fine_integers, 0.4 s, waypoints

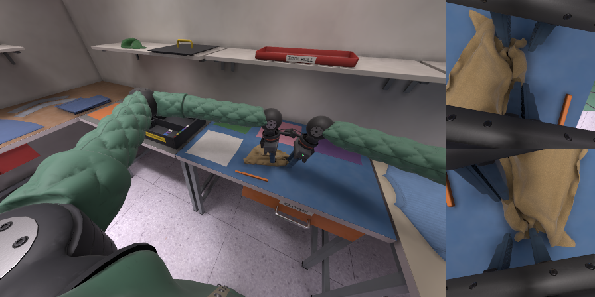R 703 -50 791, -2 24 -97, 100 9 0, 30. L 683 25 798, 1 -24 -97, -100 -3 0, 2. Base. Camera 140 34 1295, 69 31 -66, 41 -91 0
70254,-4993,79144,-19930,-21753,-2472,2992,68260,2521,79826,21242,-20612,2632,169,0,0,0

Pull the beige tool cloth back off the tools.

70498,-4975,79127,-19929,-21751,-2482,1692,68270,2516,79777,21239,-20609,2636,0,2,-2,1
